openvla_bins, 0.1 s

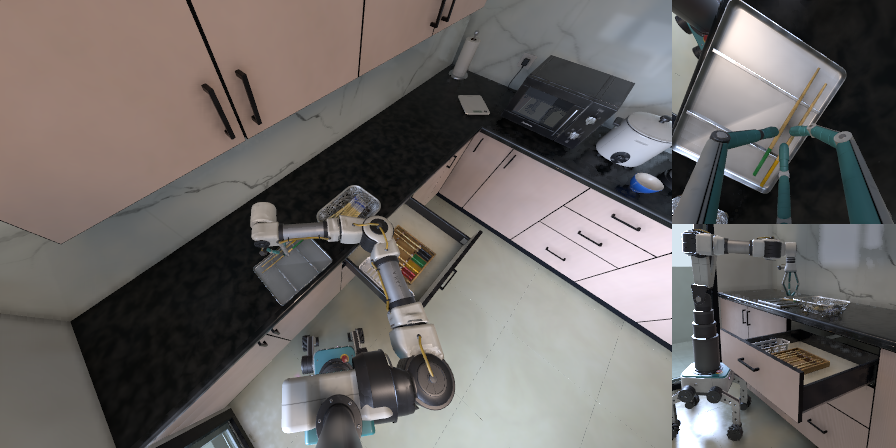R -237 120 983, 0 50 87, -69 -63 36, 20, tips 0 -16 199, 14 8 199, -14 8 199. Base. Camera 1161, 0 -50 -87

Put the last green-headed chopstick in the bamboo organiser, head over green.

128 129 131 128 128 128 29 128 128 128 128 128 128 128 128 128 128 128 128
